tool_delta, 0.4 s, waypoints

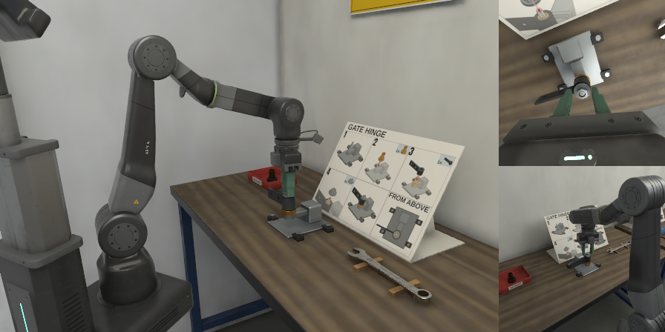R 91 389 1049, 0 100 0, 20 0 -98, 37. Base. Camera 507, -1 29 96, 100 5 0

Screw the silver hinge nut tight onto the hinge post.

R500500500500500496472 B500500500
